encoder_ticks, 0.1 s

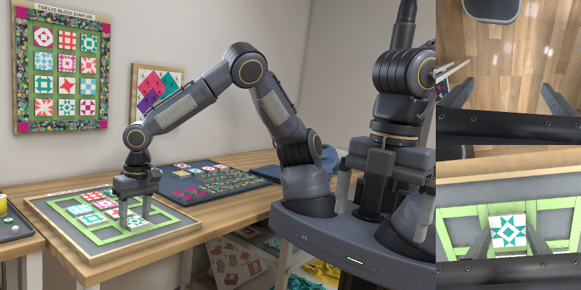R joints -11 50 -53 86 25 51 47, 499 -393 37, 0 0 -100, 100 3 0, 56. L joints -16 15 1 100 -20 72 25, 415 163 229, 0 0 -100, 0 100 0, 110. Torso joints 503. Base. Camera 955 332 421, -70 -69 -19, -71 70 9
1928,2611,1449,3023,2335,2631,2586,56,1862,2219,2063,3190,1815,2868,2335,110,503,0,0,2048

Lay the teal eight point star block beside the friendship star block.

1930,2615,1450,3019,2336,2632,2586,71,1862,2219,2063,3190,1815,2868,2336,110,503,0,0,2048
